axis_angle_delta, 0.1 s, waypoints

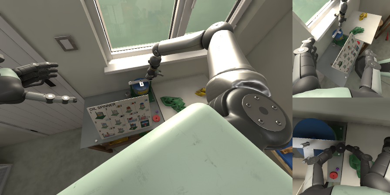R 611 -412 214, 26 -8 -96, -15 -99 4, 25, tips 0 -23 145, 23 102 129, 0 20 147, -23 102 129. L 456 87 586, 23 -78 -58, -97 -15 -18, 126, tips 0 76 145, 23 -74 147, 0 -74 147, -23 -74 147. Base. Camera 114 -38 839, 46 -30 -84, -54 -84 0

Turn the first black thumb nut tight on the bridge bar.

right position: 0.1 0.2 -0.2; rotation: -0.01 0.00 -1.00 29.5; gripper: 0.6; thumb: 0.0 2.0 -0.8; index: 0.0 -0.7 0.6; middle: 0.0 -2.9 -1.3; ring: 0.0 -0.6 0.6
left position: 0.0 -0.1 0.0
base: 0.0 0.0 0.0
